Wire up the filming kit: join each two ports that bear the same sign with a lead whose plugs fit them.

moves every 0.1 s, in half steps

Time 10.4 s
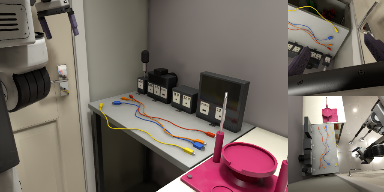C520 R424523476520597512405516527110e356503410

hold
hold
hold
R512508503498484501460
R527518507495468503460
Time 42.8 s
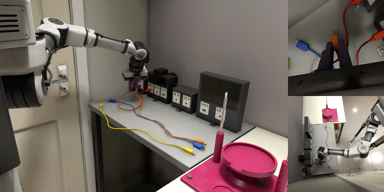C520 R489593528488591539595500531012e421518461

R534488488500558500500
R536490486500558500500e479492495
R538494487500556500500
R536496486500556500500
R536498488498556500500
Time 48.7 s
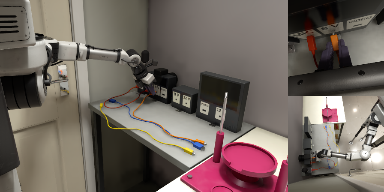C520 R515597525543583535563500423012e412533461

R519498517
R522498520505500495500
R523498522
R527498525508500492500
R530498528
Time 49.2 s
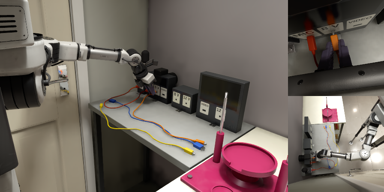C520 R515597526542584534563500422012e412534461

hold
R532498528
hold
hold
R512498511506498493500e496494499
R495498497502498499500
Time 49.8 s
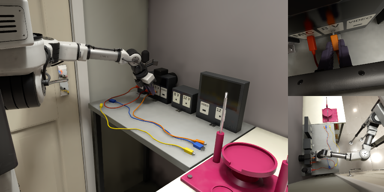C520 R515597526542584534563500422012e412533461

R487496495497498505500
R485494494488498514500
R484490498483498519500
R486494499483498521500
R492498500488500514500
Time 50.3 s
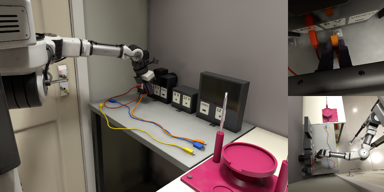C520 R512596525533591527564500423012e416530462

hold
R498500500
hold
hold
R502500499
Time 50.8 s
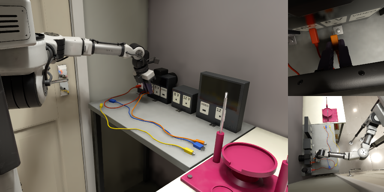C520 R511596525530592526564500423012e417530462

R505504497
R509506496500500498500
R509508496
R510506500502502499500
R509502504
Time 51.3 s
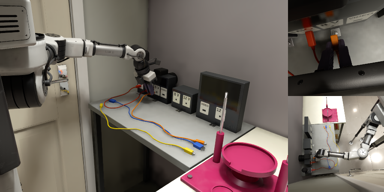C520 R513597524531591526564500423012e418531462

R509500506e516496504
R510500509
R510500509
R510500509500500498500
R510500509
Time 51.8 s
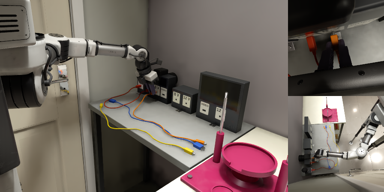C520 R515597526531591526563500423012e421531463

R514500512503500497500
R517500514
hold
R500500502500500498500
hold
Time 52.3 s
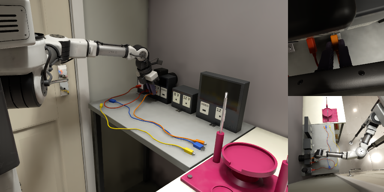C520 R516597526531591525563500422012e422532463

hold
hold
hold
hold
R500498502502498500500
hold
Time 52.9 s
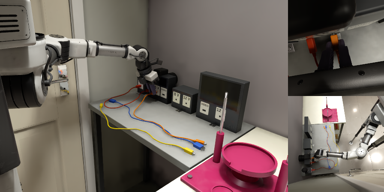C520 R516597526532591526564500423012e421532463

R501498502
R504498507
R510500511502500499500
R513500513503500497500
R517500516
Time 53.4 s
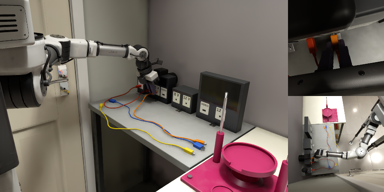C520 R516597526531592525563500423012e422532463

hold
R515500516505498495500
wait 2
R513500513
R515500516505500495500
hold
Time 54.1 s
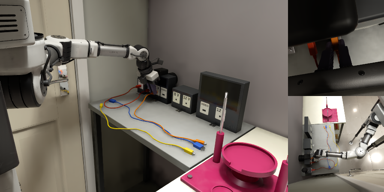C520 R517597527532591526563500423012e423533463

hold
R504500507502500500500
R494498499500500502500
R493498496499500504500
hold
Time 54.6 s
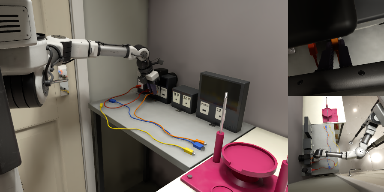C520 R517597527531592525563500423012e422532463

hold
R498498500500500500500
R498498500
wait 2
R500500500
hold
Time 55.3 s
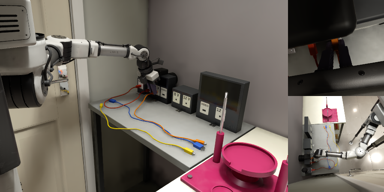C520 R517597527531592526563500423012e423532463

hold
hold
R498500500500500500513
hold
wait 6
R502500500
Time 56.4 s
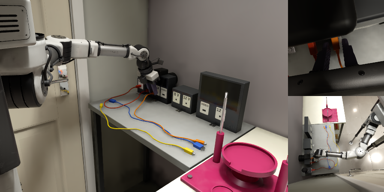C520 R516597527531592526563500423025e423532463

hold
hold
hold
R496476481498504500500
R496454458498512500500
R510448426500526500500
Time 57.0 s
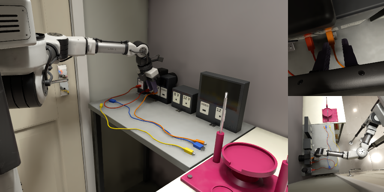C520 R516591522532592523559500419025e420530463

R526464401500536500500e475472494
R540478384500542500500
R543486381500544500500
R545492375498546500500e500500500
R545498375498546500500e508502502
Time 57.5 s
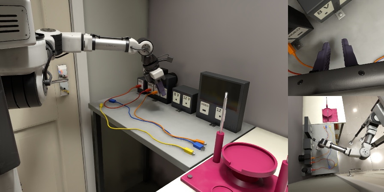C520 R526587493538592511526500404025e416526462

R545504375498544500500e512506503
R544508377498544500500e519510505
R542508376498544500500e528508505
R542508376500546500500e538506505
R543508374500546500500e540510505
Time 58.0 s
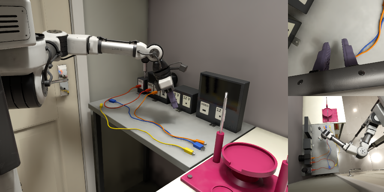C520 R535588464540592497492500400025e421528462

R542506376498544500500e548512505
R539506380498542500500e550510504
R537508388500540500500
R532508403500536500500
R527506424498528500500
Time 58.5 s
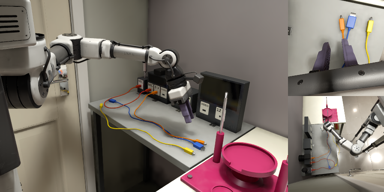C520 R545590434536592482455500411025e434530463

R515502456498516500500
R506500483
hold
R500500500500500500500
hold
R509508496500500500493
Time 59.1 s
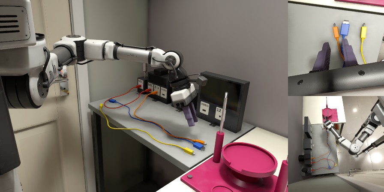C520 R546590430535592480451499413025e437532463

R526522486e532504497
R543536473500502500500e550512496
R553546468e562516492
R548550470500502500500
R536552480
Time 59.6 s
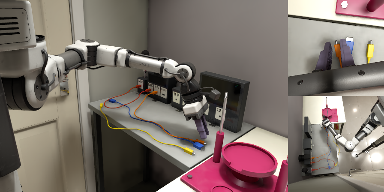C520 R557600423534592479449499414018e449535462

R521542489
R510536494
R500522498
R495512503
R490502506
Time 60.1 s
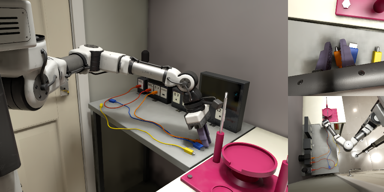C520 R558607423534592479450499414018e452540461

R488500507
R486500509
R484500508
R484500508e484492506
R484500508
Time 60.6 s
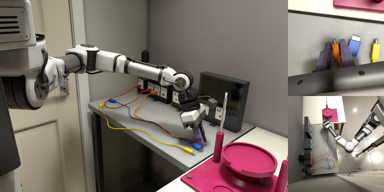C520 R554607425534592479450499414018e448540462

R483500510
R483502510
R488500507500500500482
R495502505
hold
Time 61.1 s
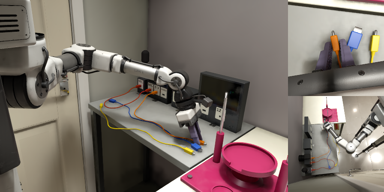C520 R552607427535591479450500414013e444539463

hold
hold
hold
hold
R500502500500500500511
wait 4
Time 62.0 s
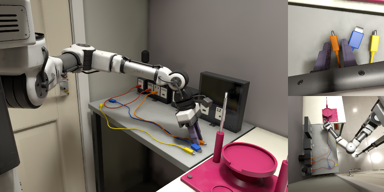C520 R551607426535591479450499414023e444540463

hold
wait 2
R495478505
R490450508
R488426507e481456502
R486422505500502500503
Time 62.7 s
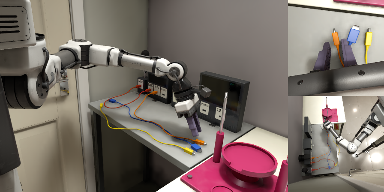C520 R550599427535591479450500414023e442535463

R481438510
R476464513
R481488510
hold
R500500500
R500500500
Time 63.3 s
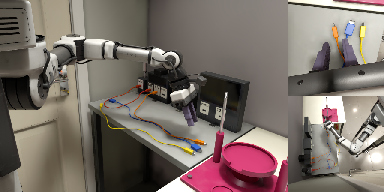C520 R546590429535591479449500414026e437531463

hold
hold
hold
R514528493
R526554488e531522499
R531572483e537532499
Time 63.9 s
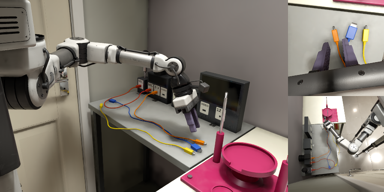C520 R548595428534591479449499414026e440534463

R526568486e533530498
R517556490
R509540496
R504522499
R502524499502498500474
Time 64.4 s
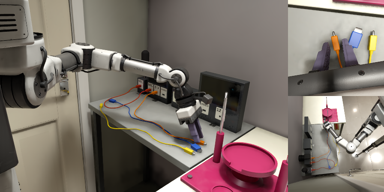C520 R552604426535591478449499414026e445539463

hold
hold
R502522500502500500500
hold
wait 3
R501484513500490500500
